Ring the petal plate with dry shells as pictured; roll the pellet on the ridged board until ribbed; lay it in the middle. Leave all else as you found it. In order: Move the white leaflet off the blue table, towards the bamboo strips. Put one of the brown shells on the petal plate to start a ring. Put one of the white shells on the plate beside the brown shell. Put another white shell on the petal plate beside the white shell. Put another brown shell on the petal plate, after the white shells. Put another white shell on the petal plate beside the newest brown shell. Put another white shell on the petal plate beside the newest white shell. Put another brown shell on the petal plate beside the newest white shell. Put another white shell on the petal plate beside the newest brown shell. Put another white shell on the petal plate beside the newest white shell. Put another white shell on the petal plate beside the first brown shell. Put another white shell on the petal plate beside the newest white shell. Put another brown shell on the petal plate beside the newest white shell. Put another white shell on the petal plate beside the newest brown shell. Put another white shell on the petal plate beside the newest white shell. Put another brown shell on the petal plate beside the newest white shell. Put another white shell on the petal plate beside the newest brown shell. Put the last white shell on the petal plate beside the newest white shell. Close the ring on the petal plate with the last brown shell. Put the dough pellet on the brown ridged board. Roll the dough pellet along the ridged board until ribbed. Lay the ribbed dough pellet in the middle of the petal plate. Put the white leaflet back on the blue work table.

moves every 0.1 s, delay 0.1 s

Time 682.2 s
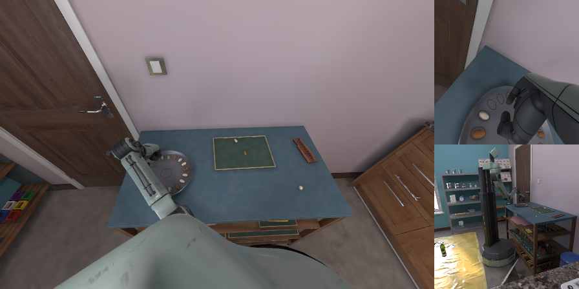C550 R417680373497599490523511597010t522536628i524577630m508553589r487549580e469647286

R549499520501512499500
R549500520501512499500
R548499520501512499500
R548500520501511499500
R548501520501511499500
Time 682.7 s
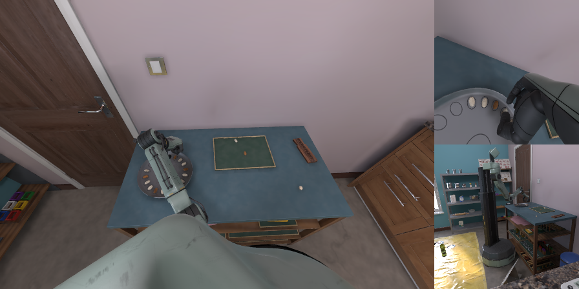C550 R444680384496600492544509589010t522536628i524578630m508553589r487549580e479649290

R549500520502512498500
R549500520502512498500
R548500520501512499500
R548500520501512499500
R548499521501511498500
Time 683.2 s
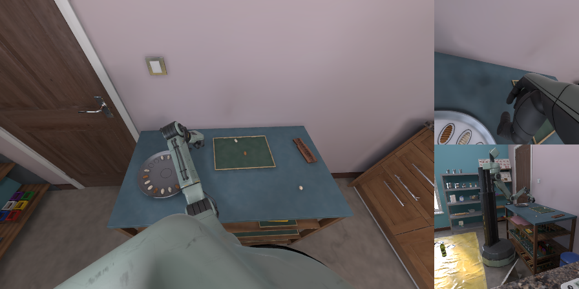C550 R471680395496600495563506577010t522536628i524578630m508553589r487549580e487648296

R548499521502511498500
R548500520502512499500
R549500520501512499500
R549499520501511498500
R548499520501511498500
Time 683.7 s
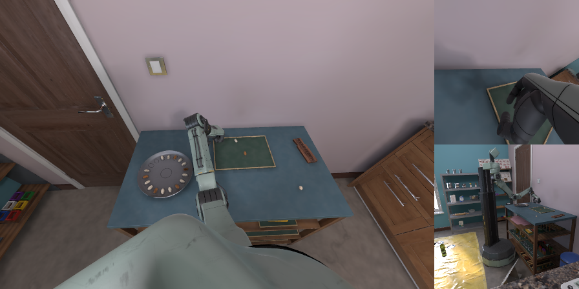C550 R498680407497600497579504561010t522536628i524578630m508553589r487549580e496643305

R547500520502512498500
R547499520502512498500
R545499519501511498500
R541499517501509499500
R530500513501507499500
